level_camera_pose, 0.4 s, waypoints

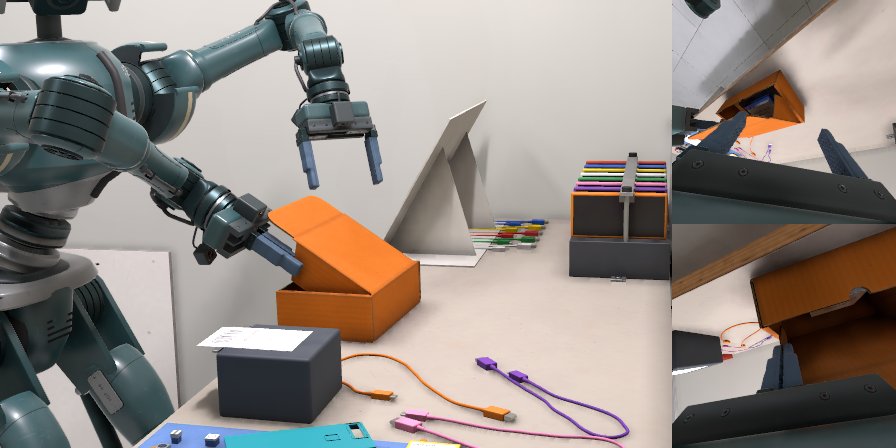R -68 331 1427, 79 52 -32, 40 -6 91, 2. L 7 245 1649, 16 91 -39, 91 2 41, 100. Base. Camera 432, -1 19 98, 100 3 0
R483583607579552468540494591002 L502561662516591461591502541100 B500500500

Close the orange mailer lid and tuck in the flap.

R483583607579552468540494591000 L496558646472596492596526488100
